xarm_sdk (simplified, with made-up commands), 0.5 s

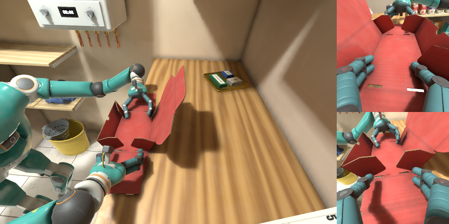R 681 -24 38, 2 88 -47, 100 -2 1, 85, tips 0 -52 145, 12 50 146, -12 51 146. L 663 185 20, 22 -88 -42, -98 -18 -13, 81, tips 0 49 145, 12 -49 147, -12 -49 147. Base. Camera 862 -304 492, -10 74 -66, 99 14 1
right.set_servo_cartesian([680.8, -23.7, 37.8, 178.4, -61.9, 90.4])
right.set_gripper_position(575)
right.move_thumb(0.0, -51.6, 145.2)
right.move_index(11.5, 50.3, 146.2)
right.move_middle(-11.5, 51.4, 146.3)
left.set_servo_cartesian([662.6, 184.6, 20.4, -163.3, -63.7, -94.6])
left.set_gripper_position(547)
left.move_thumb(0.0, 49.0, 145.3)
left.move_index(11.5, -49.1, 146.8)
left.move_middle(-11.5, -49.4, 146.9)
base.move(0.0, 0.0, 0.0)

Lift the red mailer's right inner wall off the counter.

right.set_servo_cartesian([683.1, -59.4, 44.3, 178.3, -61.6, 72.9])
right.set_gripper_position(565)
right.move_thumb(0.0, -51.5, 145.1)
right.move_index(11.5, 49.5, 146.9)
right.move_middle(-11.5, 49.8, 146.3)
left.set_servo_cartesian([663.3, 183.6, 15.1, -162.9, -63.2, -94.9])
left.set_gripper_position(559)
left.move_thumb(0.0, 49.6, 146.1)
left.move_index(11.5, -48.8, 146.8)
left.move_middle(-11.5, -50.0, 147.0)
